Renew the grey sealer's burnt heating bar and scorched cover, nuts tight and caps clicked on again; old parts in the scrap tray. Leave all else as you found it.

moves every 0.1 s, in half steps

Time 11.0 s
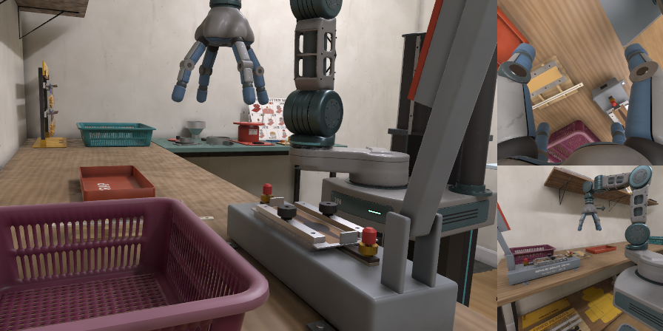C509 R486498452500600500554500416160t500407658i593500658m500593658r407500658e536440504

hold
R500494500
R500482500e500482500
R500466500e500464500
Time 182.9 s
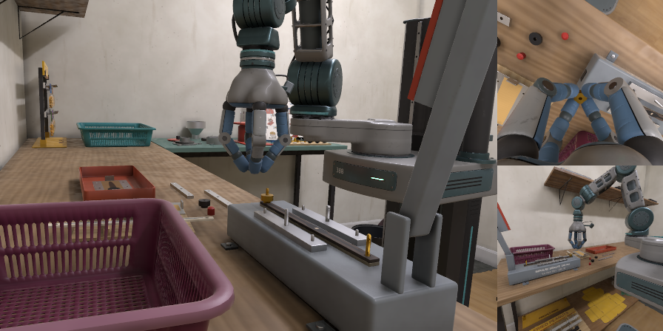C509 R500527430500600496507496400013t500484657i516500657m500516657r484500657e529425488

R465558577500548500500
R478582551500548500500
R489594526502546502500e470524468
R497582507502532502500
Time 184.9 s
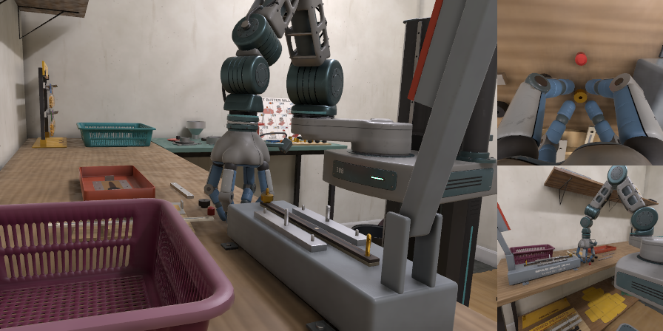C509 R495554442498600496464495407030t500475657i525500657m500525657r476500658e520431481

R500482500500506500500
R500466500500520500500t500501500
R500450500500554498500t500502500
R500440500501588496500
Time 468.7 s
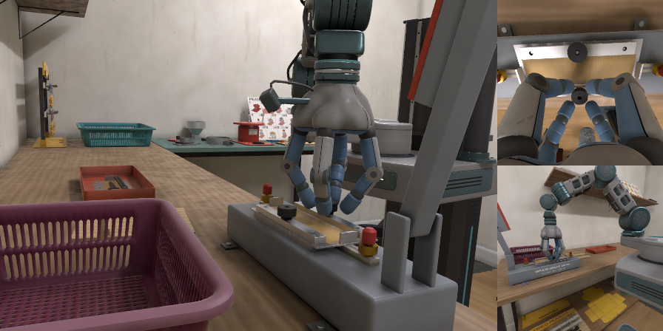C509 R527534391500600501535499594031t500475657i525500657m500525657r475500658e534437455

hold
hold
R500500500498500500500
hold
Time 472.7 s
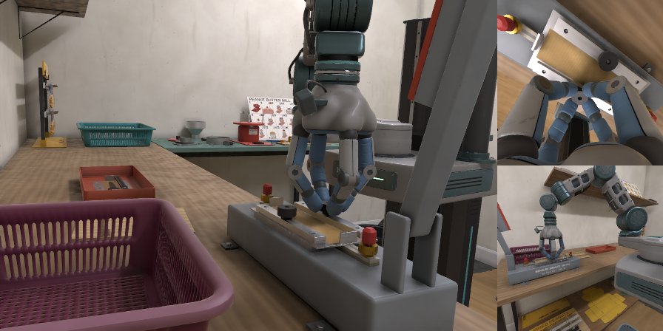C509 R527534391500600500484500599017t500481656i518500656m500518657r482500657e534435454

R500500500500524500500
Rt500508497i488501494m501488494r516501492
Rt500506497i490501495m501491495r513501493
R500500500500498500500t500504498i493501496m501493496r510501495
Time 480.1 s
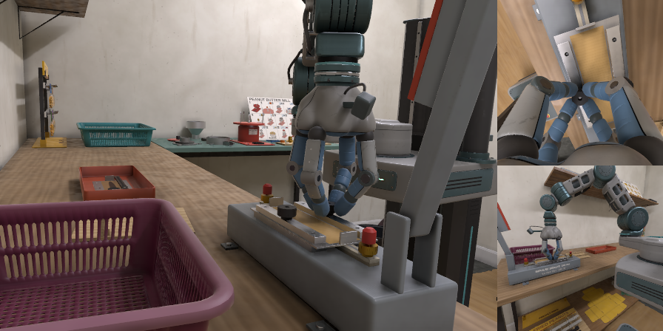C509 R527534391500600500427500569018t500482657i518500658m500519656r481500657e534436454

R500500502500610500500
R500498502500602500500
R500498500500564500500
R500500500500524500500
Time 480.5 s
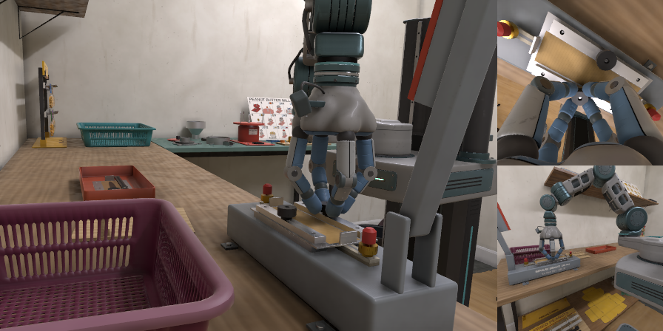C509 R527534391500600500487500599018t500482657i518500657m500519656r481500657e534435454

hold
hold
R500498500500494500500t500508496i486499493m500488494r513499494
R500498500500490500500t500503499i495500498m500496498r505500498
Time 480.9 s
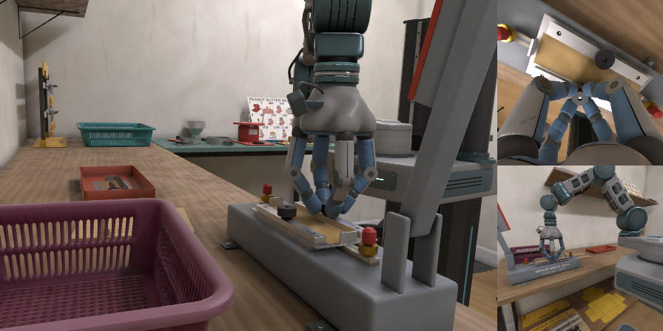C509 R527534391500600500488500599018t500482657i518500657m500519656r481500657e534435454

R500498500500480500500t500499500i501500500m500501500r499500500
R500500500500464500500t500497500i503500500m500503500r497500500
R500500500500434500500t500495500i505500500m500504500r495500500e499506506
R500500500500406500500
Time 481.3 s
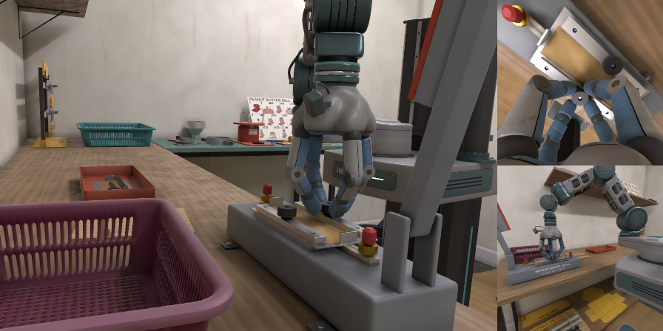C509 R527534391500600500459500591025t500478657i522500658m500522657r478500658e534435454

R500500502500394500500t500498500m500503500
R500500500500392500500t500499500i502500500m500501500
R500500500500392500500t500499500
R500498500500392500500m500501501
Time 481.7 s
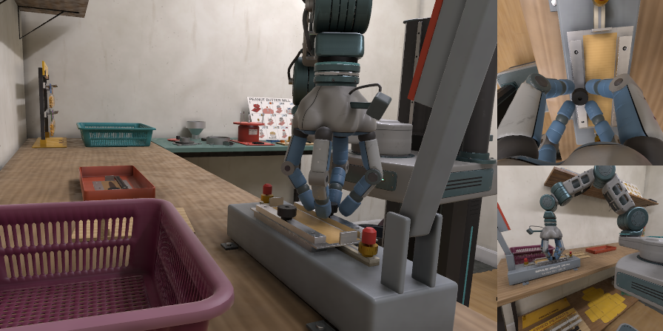C509 R527534391500600500406500534030t500475657i525500658m500524657r475500658e534436454

R500498500500392500500
R500500500500392500500
R500500502500392500500e499504504
R500500500500392500500
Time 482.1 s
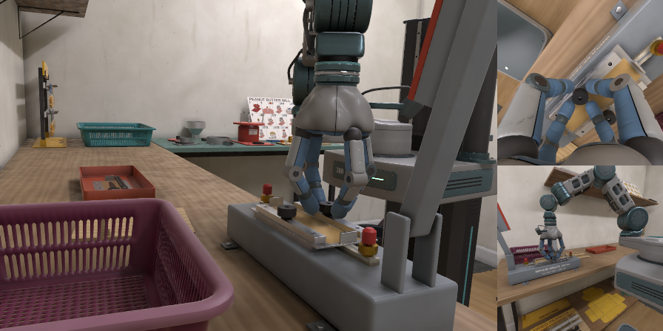C509 R527534391500600500410500455031t500475657i525500658m500525658r475500658e534436455

R500500500500392500500
R500500500500392500500
R500500500500392500500
R500498500500390500500e499506504
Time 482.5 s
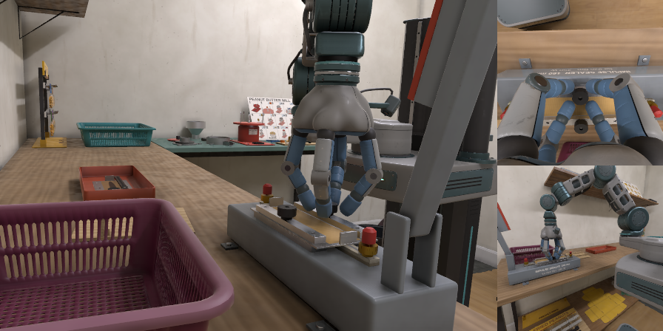C509 R527534391500600500471500404031t500475657i525500658m500525658r475500658e534436455

R500500500500390500500
R500500502500392500500
R500500500500392500500
R500500498500392500500
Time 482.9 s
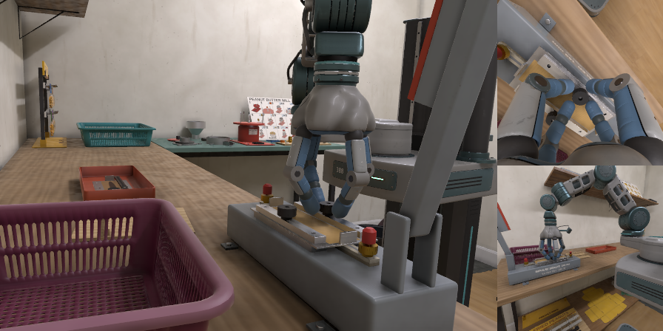C509 R527534391500600500550500413031t500475657i525500658m500525658r475500658e534437455

R500500500500392500500
R500498500500392502500
R500498500500392502500
R502500500500392500500e501506506
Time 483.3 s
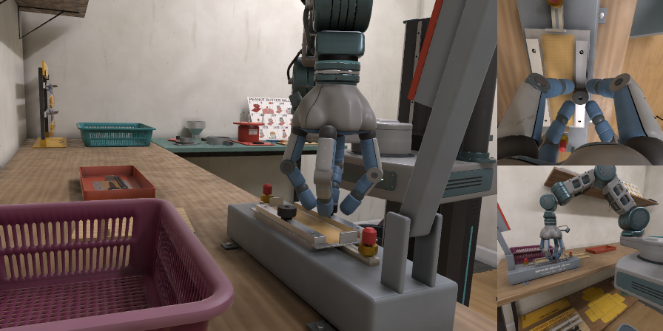C509 R527534391500600500597500476031t500475657i525500658m500525658r475500658e534437455

R500500500500392500500
R500500502500392500500
R500498500500392500500
R500500500500392500500
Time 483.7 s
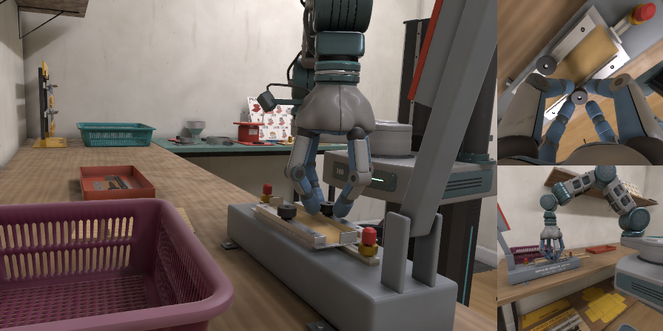C509 R527534391500600500589500545031t500475657i525500658m500525658r475500658e534437456

R500500500500392500500
R500500500500400500500
R500500500500436500500
hold
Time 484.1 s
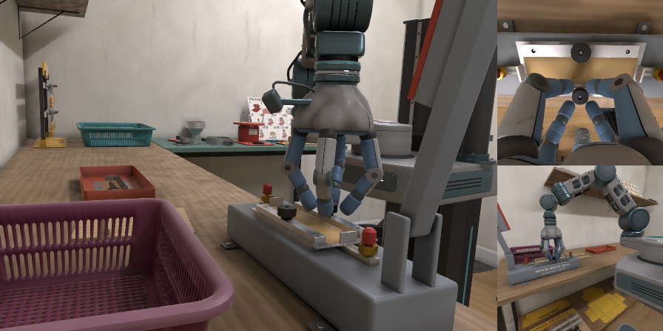C509 R527534391500600500532500595031t500475657i525500658m500525658r475500658e534437455

hold
hold
Rt500505500i494500500m500494500r506500500
R500500500500502500500
R500500500500504500500t500505500i494500500m500494500
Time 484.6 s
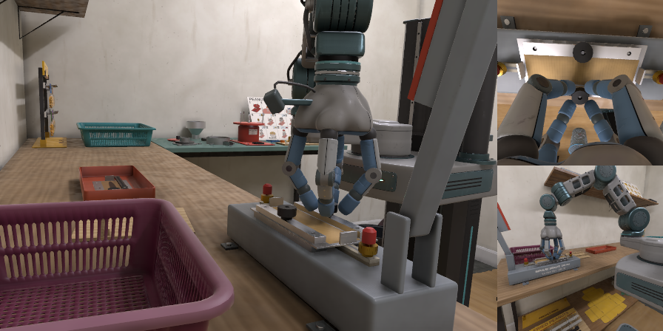C509 R527534391500600500532500595024t500478657i522500658m500522658r479500658e534437455

R500500500500508500500t500501500m500494500r506500500
R500500500500516500500t500504498i492500496m500493497r507500497
R500500500500530500500t500513493i479500488m500480489r520500489
R498500500500562500500t500521488i467500479m500469479r531500479
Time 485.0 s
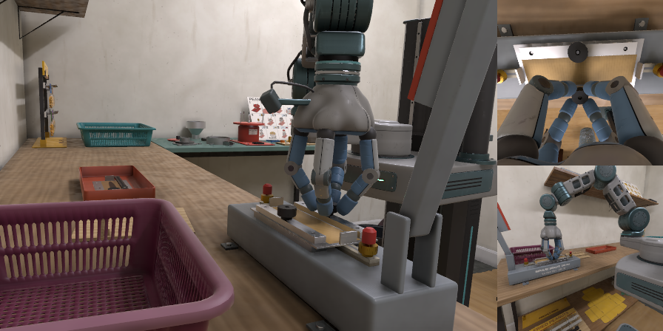C509 R527534391500600500544500590020t500480657i520500658m500519658r481500658e534437455

R500498500500592500500t500523487i465500477m500466477r535500476e499504506
R500498500500606500500t500522488r534500477
R500498500500608500500t500521488m500468478
R500498500500608500500
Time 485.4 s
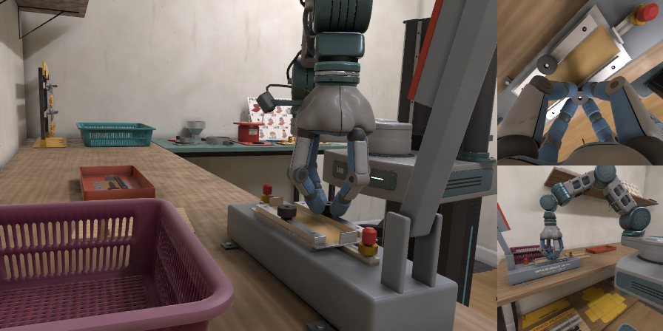C509 R527534391500600500593500537017t500481656i518500657m500518657r482500657e534438455

R500496502500610502500
R500496502500610500500
R500498500500610500500
R500496502500608500500
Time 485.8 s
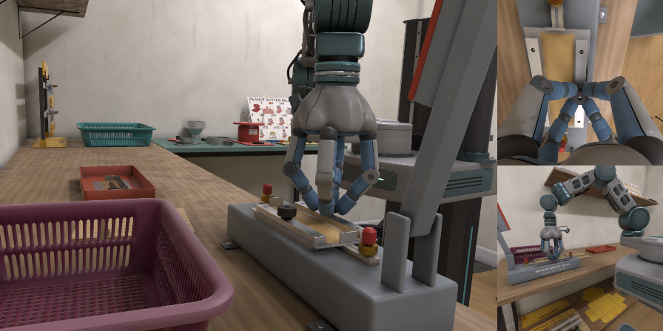C509 R527534391500600500591500458017t500481656i518500657m500518657r482500657e534437455

R500496502500608500500e500504502
R500498502500610500500
R500496502500610500500
R500496502500610500500
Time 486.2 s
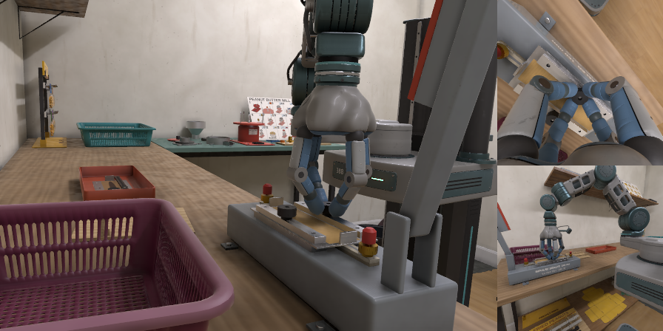C509 R527534391500600500531500405017t500481656i518500657m500518657r482500657e534437455

R500496502500608500500
R500496502500608500500
R500496502500610498500
R500496502500610498500e497502504
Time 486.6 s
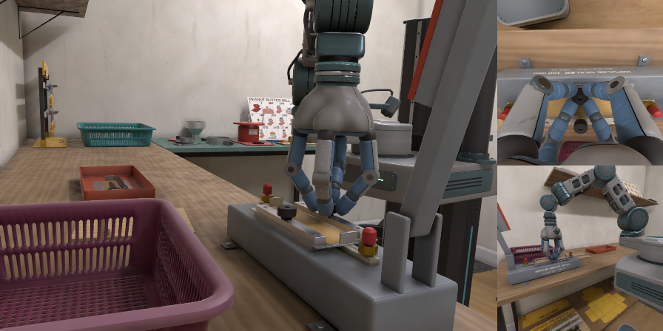C509 R527534391500600500452500412017t500481656i518500657m500518657r482500657e534436455

R500496502500610500500
R500496502500608500500
R500496500500608500500
R500496500500610500500
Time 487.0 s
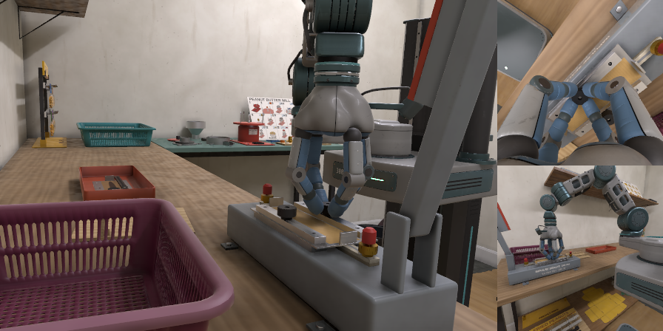C509 R527534391500600500403500474017t500481656i518500657m500518657r482500657e534436455

R500496500500610500500
R500496500500610500500e499502504
R500496500500610500500
R500496500500610500500
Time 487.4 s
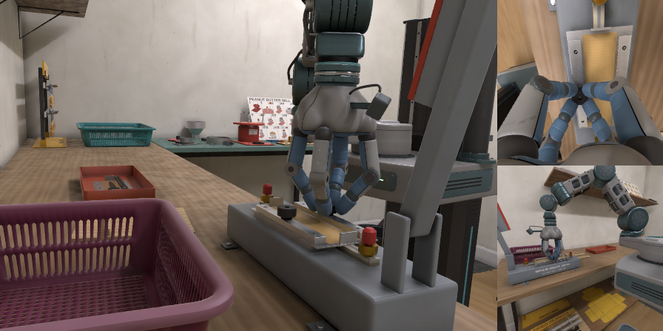C509 R527534391500600500415500553017t500482656i518500657m500517657r482500657e534436454

R500496500500610500500
R500496500498610500500t500519489i468499478m500468478r534499477
R500496500498604500500
R500496500500566500500
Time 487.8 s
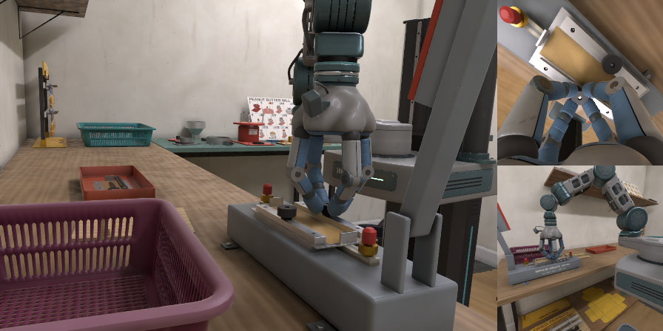C509 R527534391500600500469500595016t500482656i518500657m500517657r482500657e534435454

R500500500500476500500
hold
hold
hold
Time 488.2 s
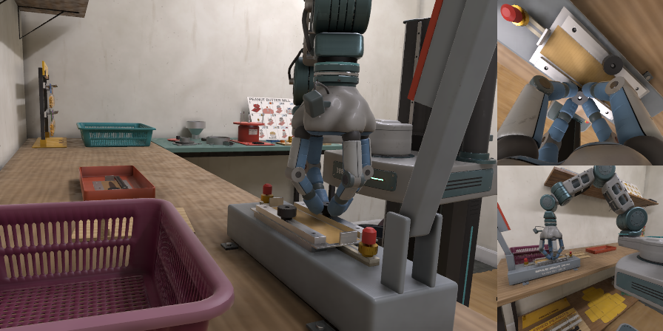C509 R527534391500600500467500594016t500482656i517500657m500517657r482500657e534435454

hold
R500500500500496500500t500513494i478499487m500478487r523499486
R500500500500490500500t500503499i495500498m500495498r506500498
R500500500500478500500t500498500i502500500m500502500r498500500
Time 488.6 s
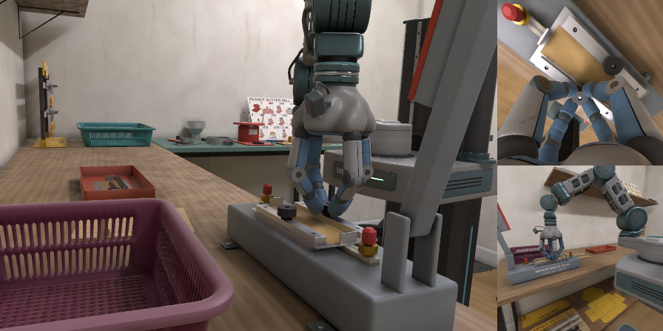C509 R527534391500600500465500594017t500481656i518500657m500518657r481500657e534435454

R500500500500462500500t500497500i503500500m500503500r497500500
R500500500500438500500t500496499i503500499m500503499r496500499
R500500500500418500500
R500498500500410500500i502500500
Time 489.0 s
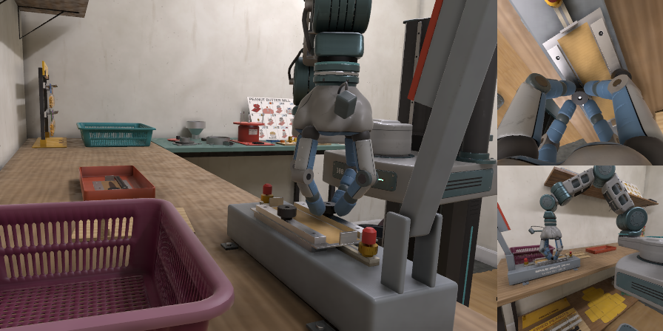C509 R527534391500600500429500570025t500477656i522500657m500522657r477500657e534435454

R500498500500408500500t500500501i503500500m500503500r498500500
R500500500500406500500t500499502m500503501
R500500500500412500500e499506506
R500500500500446500500t500499501i501500501
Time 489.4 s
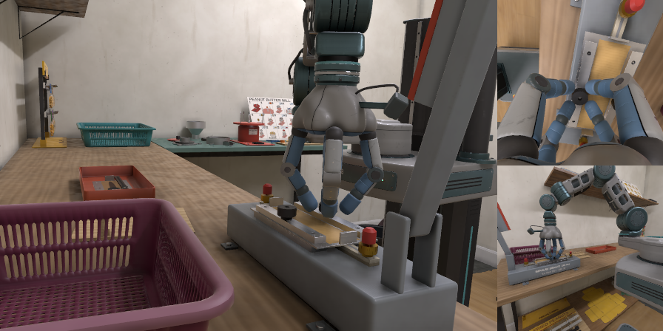C509 R527534391500600500402500517029t500476657i524500657m500524657r476500657e534436454

R500500502500480500500t500499500m500501500r499500500
Rm500501500
Ri501500500
Rt500504500i494500499m500495500r504500500
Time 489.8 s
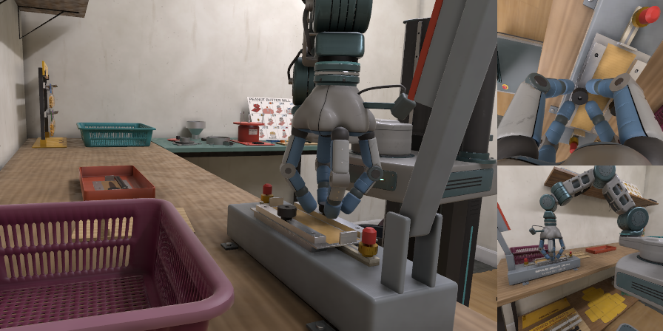C509 R527534391500600500400500501031t500475657i525500658m500525657r475500657e534436455

R500498500500502500500i494500499m500495500
R500498500500504500500t500504500i495500500
R500500500500504500500t500505500i496500500m500495500r504500500
R500500500500508500500t500500501i501500500m500495500r504500500
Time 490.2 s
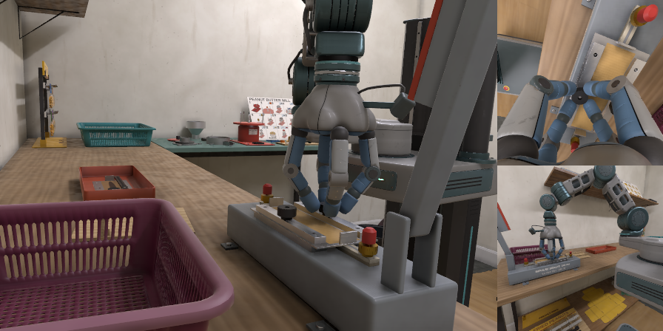C509 R527534391500600500400500504022t500480658i520500658m500520658r479500657e534436455

R500500500500516500500t500501500i499500500m500499500r501500500
R500500500500526500500t500511494i483500491m500483491r516500492
R500502500500538500500t500520488i470500482m500472482r528500483
R500500500500550500500t500521488i469500481m500470481r529500482
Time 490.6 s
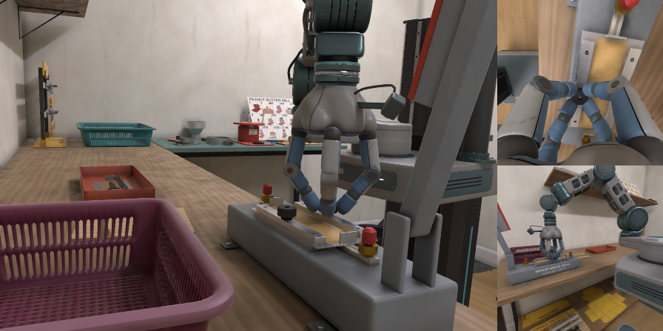C509 R527534391500600500404500527018t500481656i518500657m500518657r481500657e534436454

R500498500500556500500t500519489i471500482
R500498500500556500500t500519489i470500481m500469480r529500481
R500498502500556500500t500521487i467500477m500466476r533500477
R500498502500554500500t500524485i464500473m500463472r536500473
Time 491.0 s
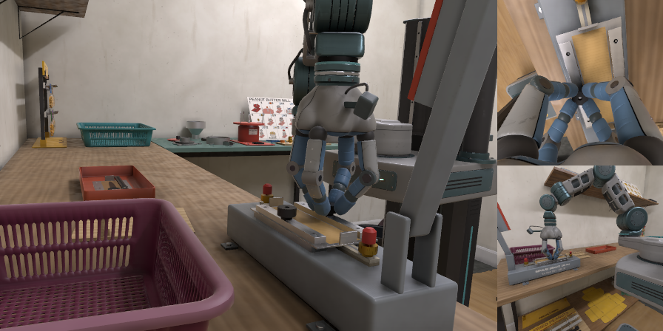C509 R527534391500600500422500562016t500482656i517500656m500518657r482500656e534435454

R500498500500542500500i462500471m500461470r537500472
R500500500500484500500
Ri462500472
hold
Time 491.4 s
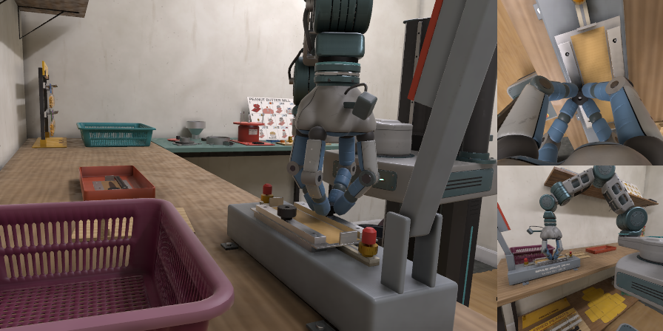C509 R527534391500600500420500560016t500483656i517500656m500518657r482500656e534435454

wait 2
R500498500t500514493i477500487m500477486r522500487
R500494500t500501499i498500499m500498499r502500499
R500482502t500498500i502500500m500502500r498500500
R497466504t500496500i504500500m500504500r496500500
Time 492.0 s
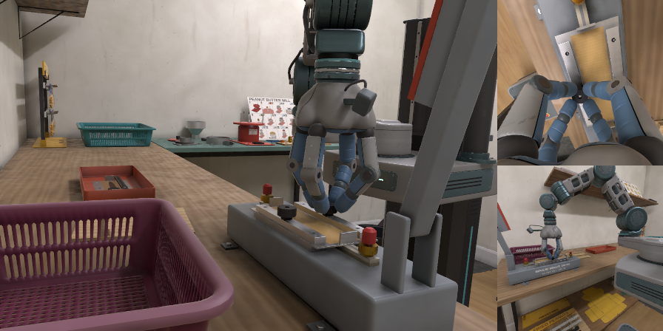C509 R527532391500600500420500561020t500481656i519500657m500520657r480500656e534435454

R483452515t500491500i510500500m500510500r491500500
R464452526t500478501i522500500m500522500r478500500
R445452540t500468502i532500501m500532501r469500501
R435452551t500475501
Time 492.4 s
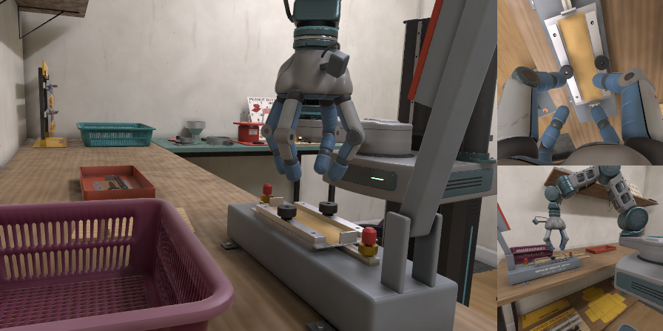C509 R518521397500600500420500561071t500454658i544500658m500544658r456500657e532431462

R428454555i516500500m500516500r484500500
R426456555r493500500
R426458557
R428458555
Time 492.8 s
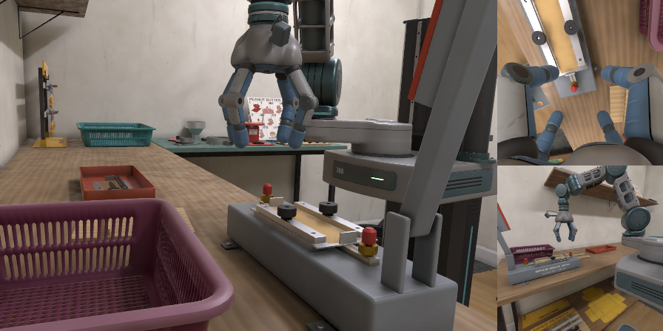C509 R503512410500600500420500561089t500446657i554500657m500554658r446500657e528428473

R431458554
R436462549
R450472539
R466480526
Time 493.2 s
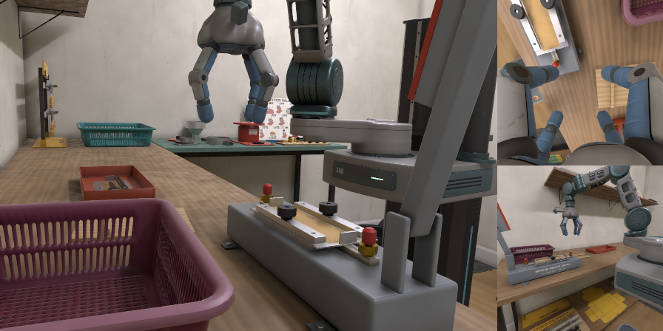C509 R491505419500600500420501561089t500446657i554500657m500555658r446500657e526427480

R483490513
hold
hold
hold
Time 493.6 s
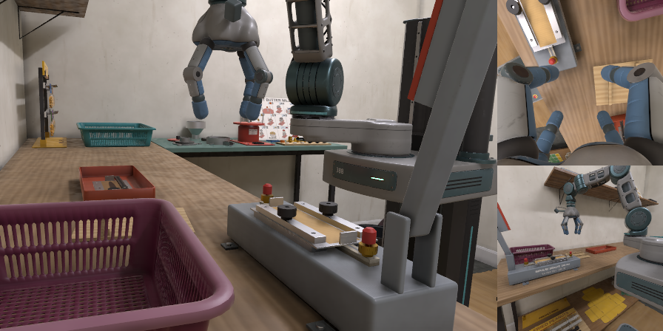C509 R489504420500600500420500561090t500446657i554500657m500555658r446500657e525426481

hold
hold
hold
hold
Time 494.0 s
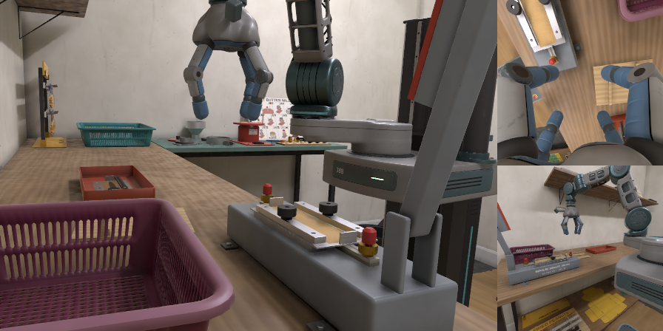C509 R489504420500600500420500560090t500446657i554500657m500555658r446500657e525426481

hold
hold
hold
hold
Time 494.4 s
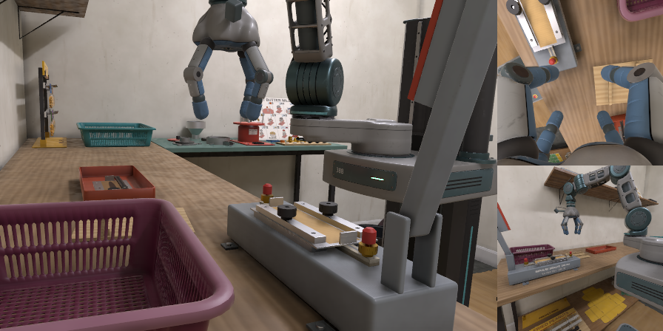C509 R489504420500600500420500561090t500446657i554500657m500555658r446500657e525426481

done
